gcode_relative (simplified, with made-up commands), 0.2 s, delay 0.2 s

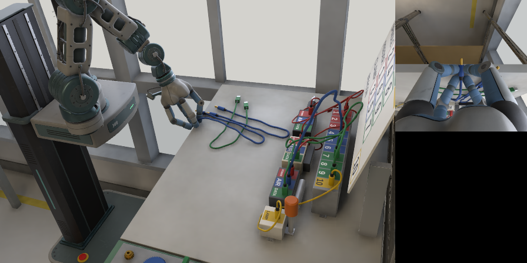R 421 76 873, 42 0 -91, 64 71 29, 18, tips 0 -19 158, 19 0 158, 0 18 157, -18 0 158. Base. Camera 938 -900 1634, -37 72 -59, 92 38 -12

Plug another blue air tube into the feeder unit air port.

G91 G1 X-0.6 Y0.2 Z-0.5 A-0.1 B-4.9 C0.0 S16.1
